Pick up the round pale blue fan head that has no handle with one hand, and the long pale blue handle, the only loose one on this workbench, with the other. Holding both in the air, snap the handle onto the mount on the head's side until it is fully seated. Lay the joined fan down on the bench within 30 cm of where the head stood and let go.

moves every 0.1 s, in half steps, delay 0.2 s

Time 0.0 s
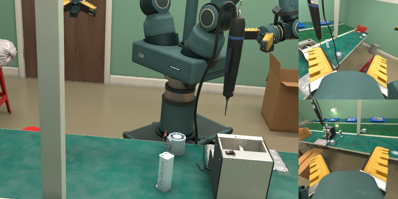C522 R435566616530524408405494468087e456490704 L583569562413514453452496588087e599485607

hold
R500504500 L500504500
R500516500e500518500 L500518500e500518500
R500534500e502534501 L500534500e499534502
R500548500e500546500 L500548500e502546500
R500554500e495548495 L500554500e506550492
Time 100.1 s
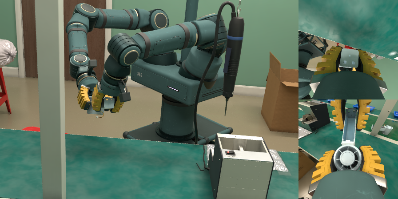C522 R465620528541534416416478450051e436577649 L474612509475594523407483469028e550562553

L498502500500500500490
L498502500500500500490
hold
hold
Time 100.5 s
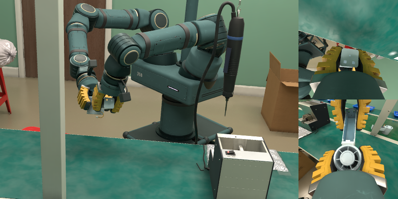C522 R465620528541534416416478450051e436577649 L474612509475594523407483469027e550562553

hold
hold
hold
hold
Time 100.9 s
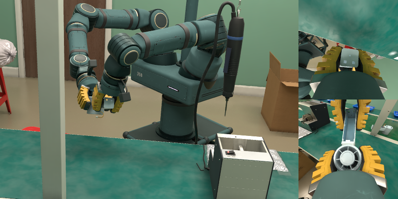C522 R465620528541534415416478450051e436577649 L473612509475594523407483469027e550562553

L500500498500502498500
L497500497499506496500
L497498495499508496500
L497498495499508496500
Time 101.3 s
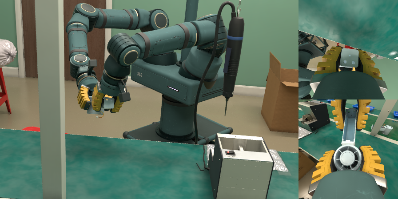C522 R465620528541534415416479451051e436577649 L473612509476594523406484469027e549562553

L498498492499508496500
L498498492499508496500
L501498494499506496500
hold
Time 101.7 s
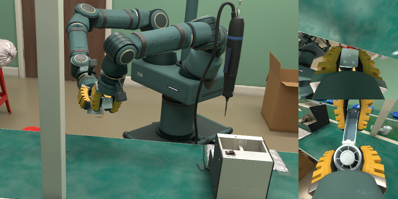C522 R465620528541533415415479451051e436577649 L473612508479595525404486474027e545564553

hold
L501500498
hold
L503500497499500496500
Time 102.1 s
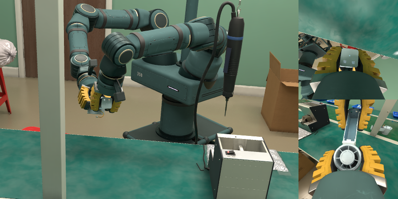C522 R466620528541533415415479451051e436577649 L472612508480595525404487475027e543565554

L503500497501498494500
L503500497502496491500
L504500499502494491500
L504500499502494491500
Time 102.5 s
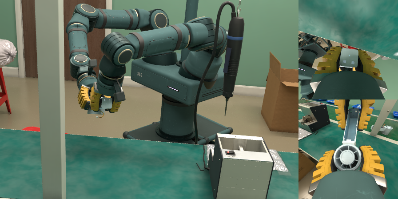C522 R466620528541533415415479451051e436577649 L473612508482595526404489474027e542565554

L504500499502494491500
hold
hold
L503498497501498496500
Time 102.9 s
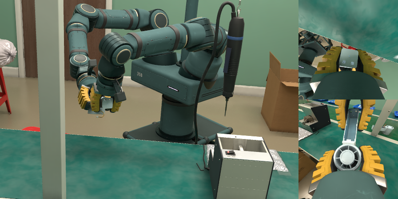C522 R466620528542533416416480450051e437577649 L473612508485595527405493471027e540566554

hold
hold
hold
L500500498499502496500
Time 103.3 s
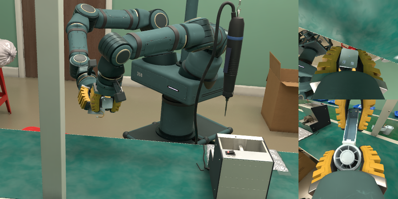C522 R466620528542533416416480450051e437577649 L473612508485595527405494471027e540566555

L498500499499504496500
L495500497498508499500
L495498497498510499500
L493498498498512499500
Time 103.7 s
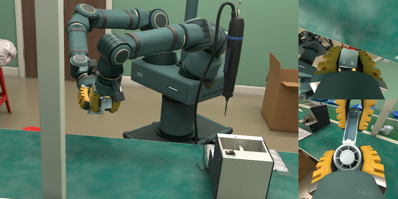C522 R465620528542533415415480451051e436577649 L472612508486595527404494473027e539566555

L492500500498514499500
L492500500498514500500
L492500500498514500500
L492500502498512500500
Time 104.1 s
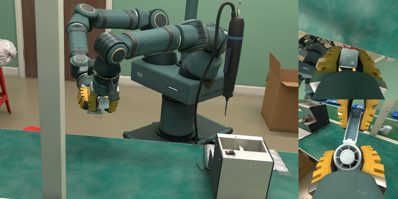C522 R465620528541533415415479451051e436578649 L471612508488595527402493479027e535568556

L492500502498510500500
L496500501498508500500
hold
L499500502
